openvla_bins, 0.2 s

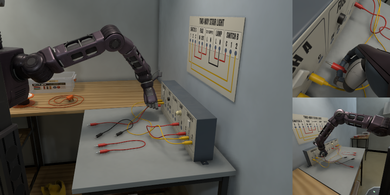R 52 50 1248, 24 69 68, 13 67 -73, 2, tips 15 28 90, 16 47 91, 6 37 52, -8 36 47, -18 35 42. Base. Camera 1309, 0 -95 -32

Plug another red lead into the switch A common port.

131 128 128 128 128 129 0 128 128 128 128 128 128 128 128 128 128 128 128 128 128 128 128 128 128
